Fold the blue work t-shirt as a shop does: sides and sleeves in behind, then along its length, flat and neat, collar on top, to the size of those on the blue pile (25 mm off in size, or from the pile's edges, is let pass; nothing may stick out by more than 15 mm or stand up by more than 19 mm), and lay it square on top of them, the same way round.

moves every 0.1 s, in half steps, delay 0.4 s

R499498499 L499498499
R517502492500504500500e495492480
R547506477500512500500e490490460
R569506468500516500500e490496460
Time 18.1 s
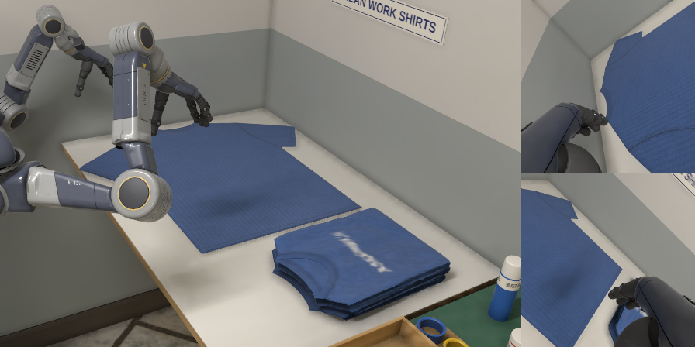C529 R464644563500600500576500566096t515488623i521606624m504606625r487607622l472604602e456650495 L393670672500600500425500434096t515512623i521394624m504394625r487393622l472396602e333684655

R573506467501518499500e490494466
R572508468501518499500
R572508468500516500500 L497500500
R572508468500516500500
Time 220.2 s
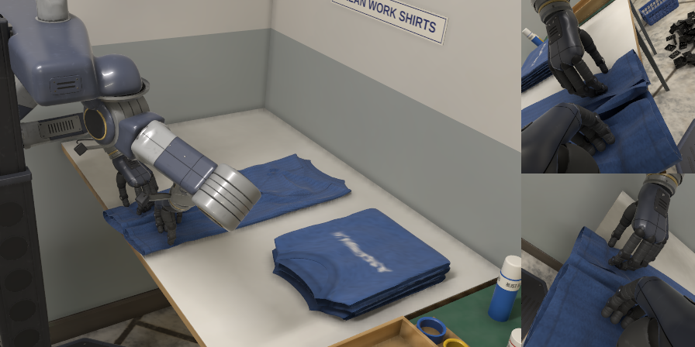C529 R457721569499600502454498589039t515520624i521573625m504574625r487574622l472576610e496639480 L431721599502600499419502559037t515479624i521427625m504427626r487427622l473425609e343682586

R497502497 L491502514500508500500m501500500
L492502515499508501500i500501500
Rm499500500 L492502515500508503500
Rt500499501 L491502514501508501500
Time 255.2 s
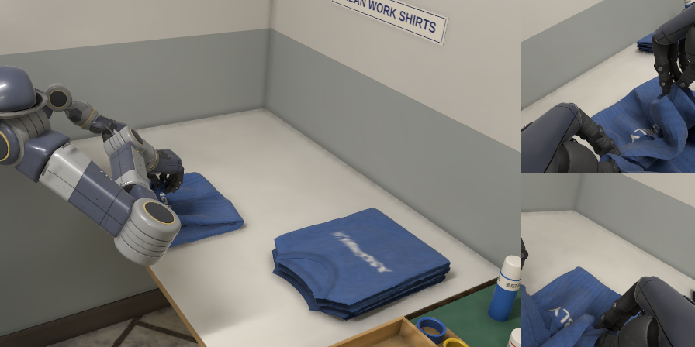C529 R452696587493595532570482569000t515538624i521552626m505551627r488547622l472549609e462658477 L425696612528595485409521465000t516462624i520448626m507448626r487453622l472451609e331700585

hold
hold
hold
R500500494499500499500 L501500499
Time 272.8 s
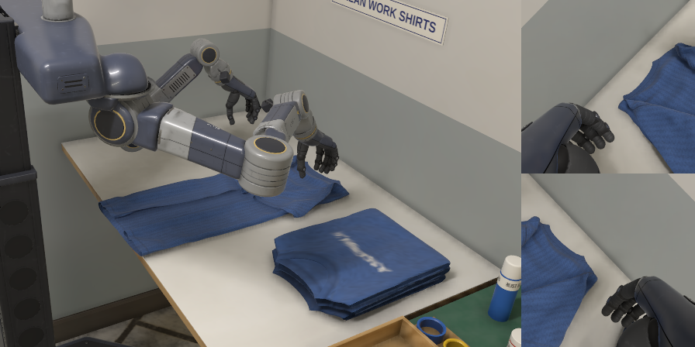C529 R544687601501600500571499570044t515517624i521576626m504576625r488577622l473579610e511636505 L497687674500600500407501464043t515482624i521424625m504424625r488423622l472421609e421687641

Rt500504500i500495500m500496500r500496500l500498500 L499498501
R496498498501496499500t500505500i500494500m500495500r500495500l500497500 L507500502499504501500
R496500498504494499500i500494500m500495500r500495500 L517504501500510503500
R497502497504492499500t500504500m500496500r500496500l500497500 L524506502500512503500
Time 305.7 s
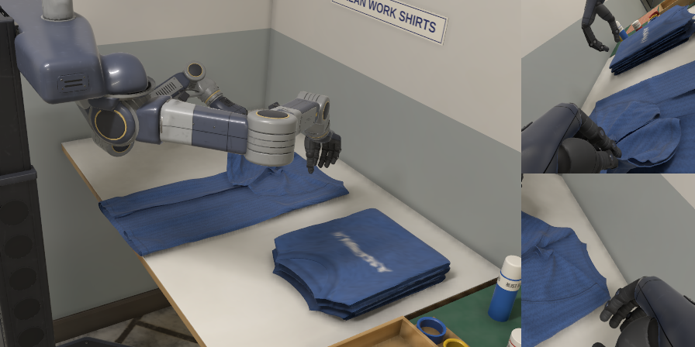C529 R548686605501600503542497591026t515527624i521567625m504567625r487568621l472570610e513622507 L496700663524596486416528547000t513454625i522449626m502452626r488454622l472451610e410692641

R513498458497508500500e489500477 L523484481503498503500
R510498466497506500500e493498487 L517488484503500503500
R503498480499504501500 L507492490501500501500
hold
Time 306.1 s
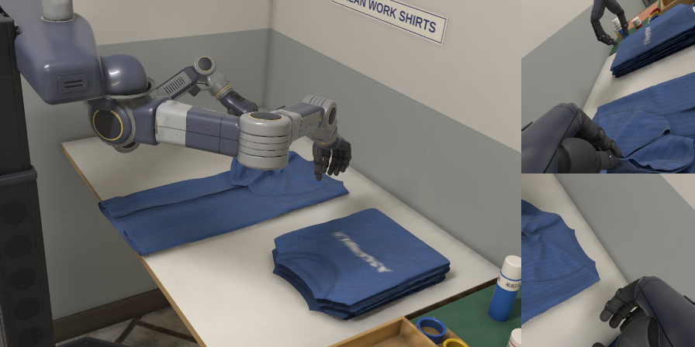C529 R552685593500600501550499587026t515527624i521567625m504567625r487568621l472570610e510620499 L502695658520597489415523546000t514454625i522449626m502452626r488454622l472451610e415689643

L499498501
hold
hold
hold
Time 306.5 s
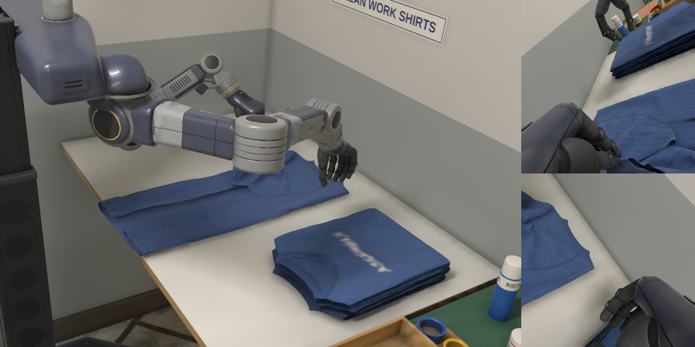C529 R554685587500600500553500585026t515527624i521567625m504567625r487568621l472570610e508620495 L506693655518598490414521546000t514454625i522449626m502452626r488454622l472451610e418687643

R497500503 L496498501
hold
R497498503
L496500501
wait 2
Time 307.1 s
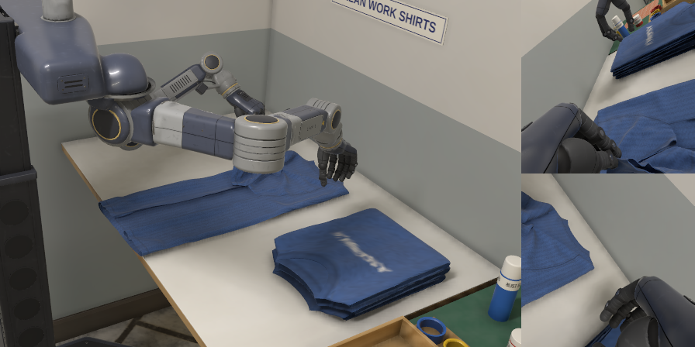C529 R554685587500600500553500585026t515527624i521567625m504567625r487568621l472570610e508620495 L506693656518598490414521546000t514454625i522449626m502452626r488454622l472451610e418687643

L507496493501500501500
L517494484503498503500
L523494478503498503500
L525496477501498504500
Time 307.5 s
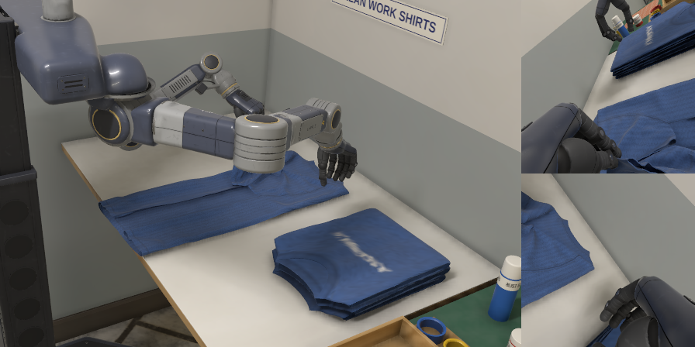C529 R554685588500600500553500585026t515527624i521567625m504567625r487568621l472570610e508620495 L505693656518598490414521546000t514454625i522449626m502452626r488454622l472451610e418688643

L529496475503500506500
L532496473504498504500
L533500471504498504500
L533502471503498506500
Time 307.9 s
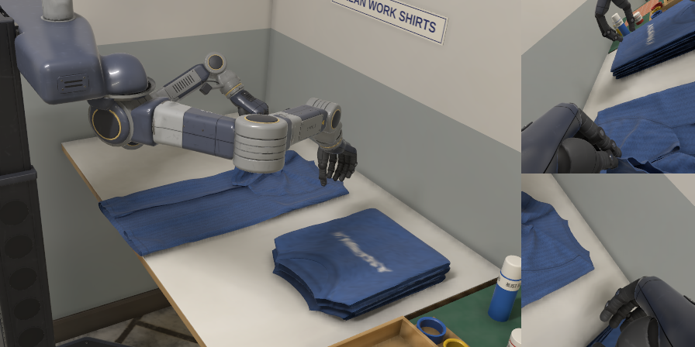C529 R554685588500600500553500585026t515527624i521567625m504567625r487568621l472570610e508620495 L509692653517598491413519546000t514454625i522449626m502452626r488454622l472451610e421686643

L536508471503496506500
L538514470503496506500
L538520473505496506500
L536526474505496506500
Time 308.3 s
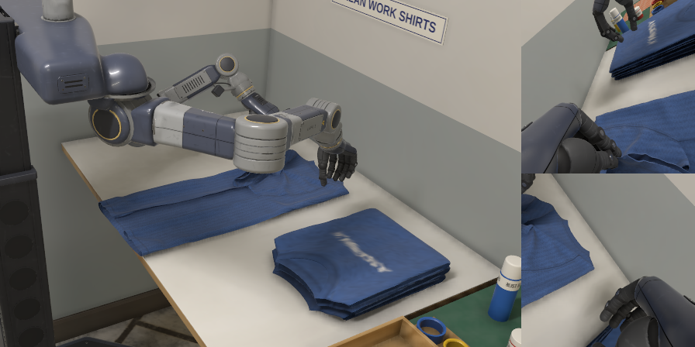C529 R554685588500600500553500585026t515527624i521567625m504567625r487568621l472570610e508620495 L516692647512599494412514545000t514454625i522449626m502452626r488454622l472451610e426683643

L536528474503496506500
L536528477503496506500
L533526480503496506500
L532526481504496504500
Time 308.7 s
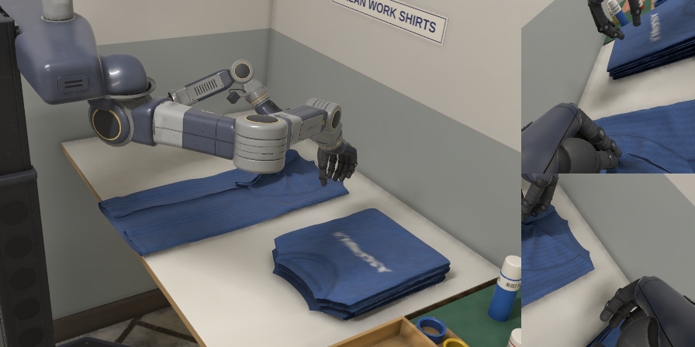C529 R554685588500600500553500585026t515527624i521567625m504567625r487568621l472570610e508620495 L525696642507600496410508543000t514454625i522449626m502452626r488454622l472451610e432679641

L530526483504496504500
L527526485503498503500
L524526488503498503500
L522526491501498504500
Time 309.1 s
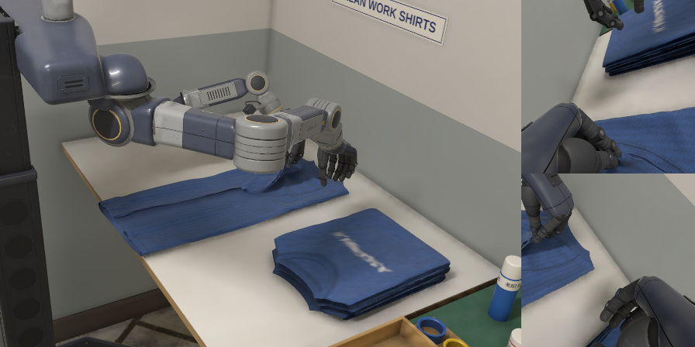C529 R554685588500600500553500585026t515527624i521567625m504567625r487568621l472570610e508620495 L533702636501600499409502541000t514454625i522449626m502452626r488454622l472451610e437675638

L519522491501498504500
L514518492501498501500
L506510495
hold
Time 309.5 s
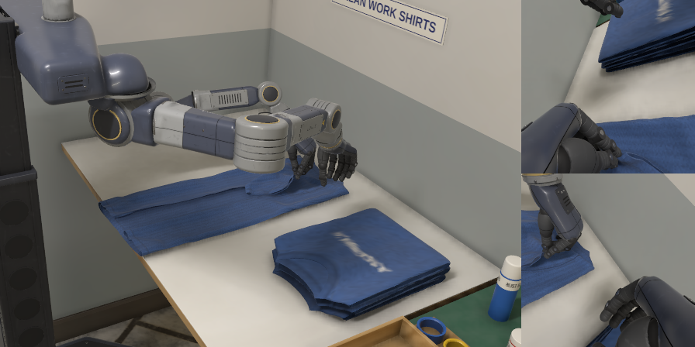C529 R554685588500600500553500585026t515527624i521567625m504567625r487568621l472570610e508620495 L540708633498600501408497539000t513454625i522449626m502451626r488454622l472451610e442669636

hold
hold
hold
hold
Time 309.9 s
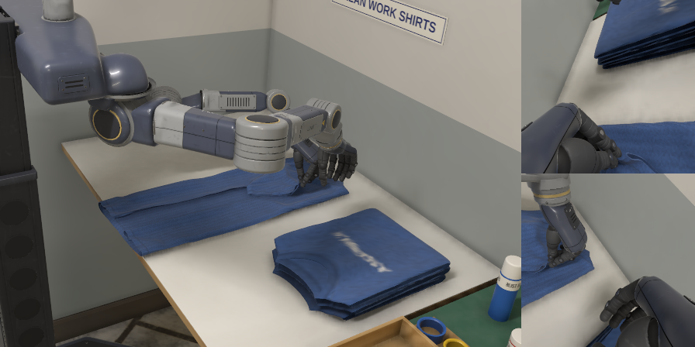C529 R554685588500600500553500585026t515527624i521567625m504567625r487568621l472570610e508620495 L544713632495600502408495538000t513454625i522449626m502451626r488454622l472451610e446665634

L499498499
L502500496500500497500
L504502493499500496500
L504506493497500494500
L504506493497500494500
L504508493497500494500
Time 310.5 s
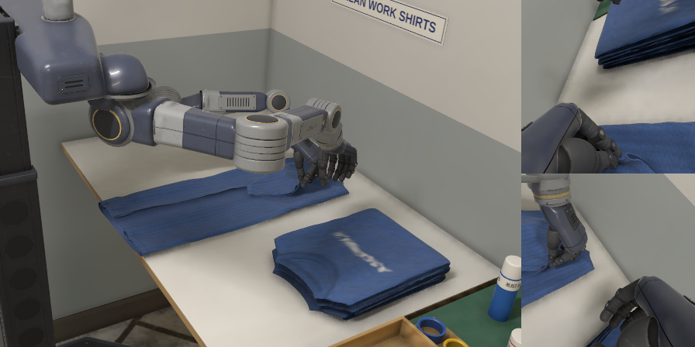C529 R554685588500600500553500585026t515527624i521567625m504567625r487568621l472570610e508620495 L544713631496600502408495538000t513454625i522449626m502451626r488454622l472451610e446665634

L504508493497500494500
L503508494
L502506496499500496500
L502504496
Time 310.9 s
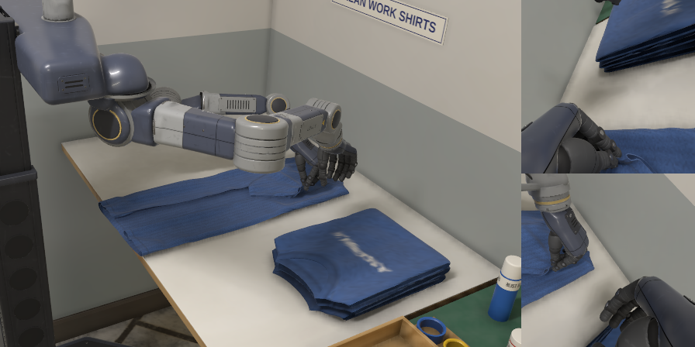C529 R554685588500600500553500585026t515527624i521567625m504567625r487568621l472570610e508620495 L546714630499600500407500538000t513454625i522449626m502451626r488454622l472451610e446665634

hold
hold
hold
hold
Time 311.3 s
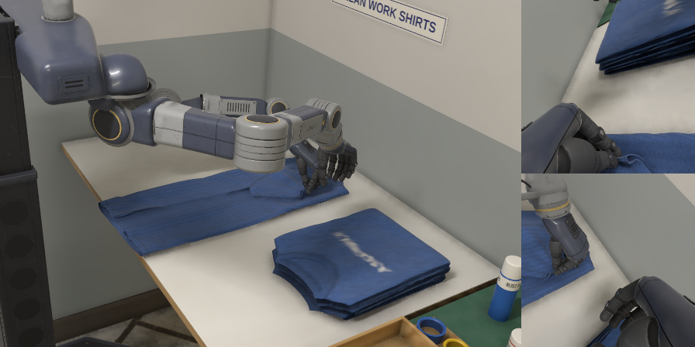C529 R554685588500600500553500585026t515527624i521567625m504567625r487568621l472570610e508620495 L547716629503600499407503538000t513454625i522449626m502452626r488454622l472451610e446666633

Li496524488
Lt506466482i497519491m503509495r500497500l500498500
Lt503489494i499504498m502497498r500492500l498489501
Lt501513500i500488500m501485499r499483500l499483501
L497498500t502518500i499486499m501483499r500480501l500482500
Lt502523500i498484499m501484500r500487500l501489499
Lt501515500i499491499m501492500r501494500l502494499
Lt500505500i500497500m500498500l501498499
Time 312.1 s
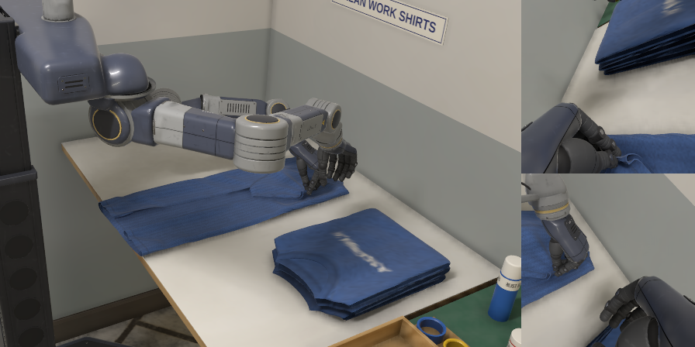C529 R554685588500600500553500585026t515527624i521567625m504567625r487568621l472570610e508620495 L548717628503600499408503538000t513454624i522448626m503450626r488451622l472448610e446666633

Li500501500
hold
Li500501500
hold
